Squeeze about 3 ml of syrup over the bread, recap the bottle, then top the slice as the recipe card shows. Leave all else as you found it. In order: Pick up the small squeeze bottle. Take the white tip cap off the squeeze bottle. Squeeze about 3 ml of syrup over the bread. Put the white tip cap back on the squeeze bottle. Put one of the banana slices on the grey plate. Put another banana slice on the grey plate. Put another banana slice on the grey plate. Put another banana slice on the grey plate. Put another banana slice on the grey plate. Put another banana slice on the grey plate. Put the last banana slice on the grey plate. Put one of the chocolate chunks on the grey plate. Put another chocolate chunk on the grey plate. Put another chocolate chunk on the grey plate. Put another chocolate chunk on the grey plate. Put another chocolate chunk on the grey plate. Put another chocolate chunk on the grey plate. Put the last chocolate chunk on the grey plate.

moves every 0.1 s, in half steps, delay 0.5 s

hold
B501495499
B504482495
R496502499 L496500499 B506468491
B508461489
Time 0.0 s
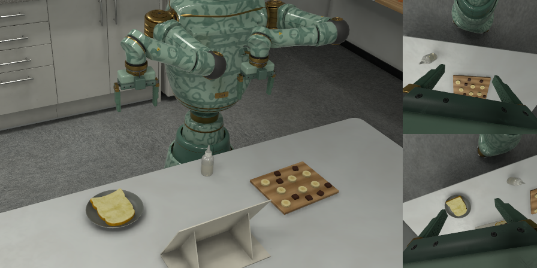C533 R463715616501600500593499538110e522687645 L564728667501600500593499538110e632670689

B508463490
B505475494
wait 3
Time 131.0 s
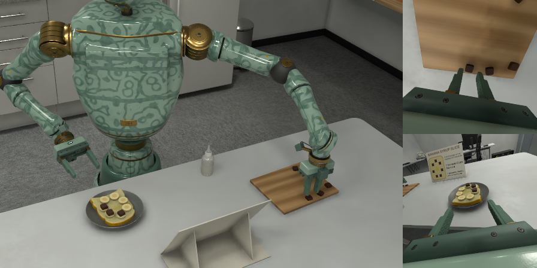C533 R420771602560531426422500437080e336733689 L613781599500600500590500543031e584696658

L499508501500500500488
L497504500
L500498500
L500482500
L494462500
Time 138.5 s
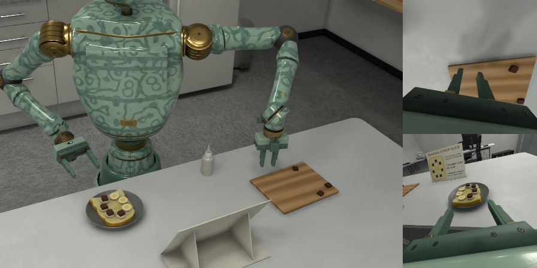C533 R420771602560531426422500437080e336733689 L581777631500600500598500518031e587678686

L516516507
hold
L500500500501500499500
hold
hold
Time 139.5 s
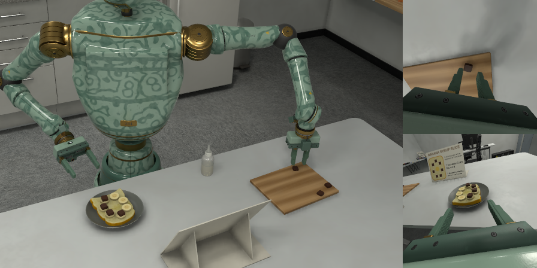C533 R420771602560531426422500437080e336734689 L608781640500600500599500513031e587677689

hold
hold
hold
hold
hold
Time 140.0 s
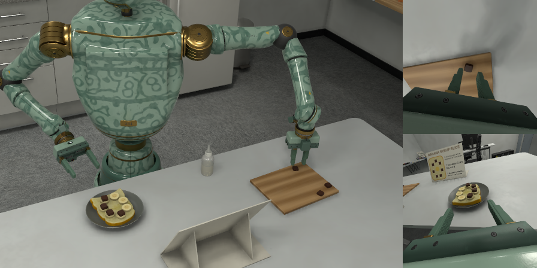C533 R420771602560531426422500437080e336734689 L608781640500600500599500513031e587677689

L497510503500502500500
L496522504
L496526504500502500500
L499522501
L500516500
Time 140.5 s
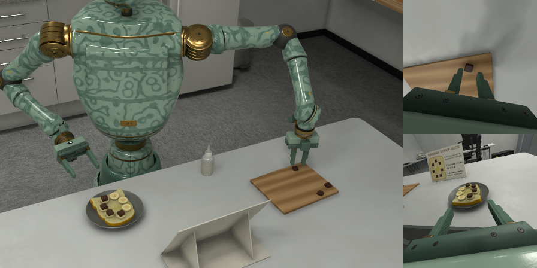C533 R420771602560531426422500437080e336734689 L608781640500600500599500513031e587677689

L500510500500500500488
hold
hold
hold
L499496501
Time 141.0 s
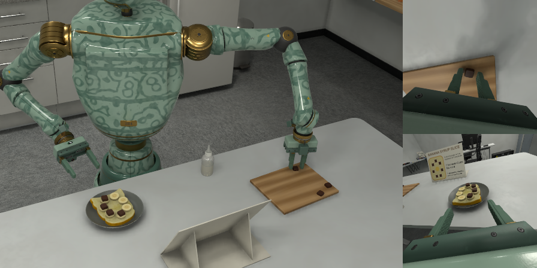C533 R420771602560531426422500437080e336734689 L607787641500600500599500511031e587679686

L499480501
L494460497
L467444485500502500500
L436440471e495484526
L409460459500502500500
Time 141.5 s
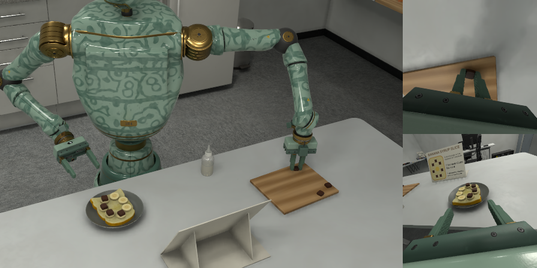C533 R420771602560531426422500437080e336734689 L607787641500600500599500511021e587680686

L393486452
L385500449501502501500
L385500449
L385498449500502503500
L385498449
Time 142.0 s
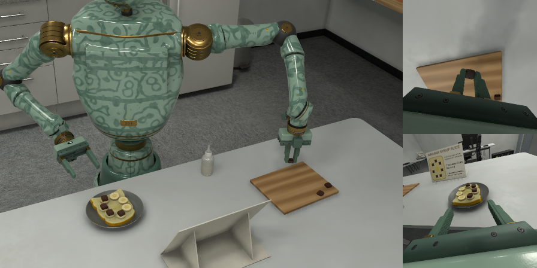C533 R420771602560531426422500437080e336734689 L598775636501600500599499511021e586675691

L385500449
L385500449500502500500
L385500449
L388498449500502503500e477546403
L386498451
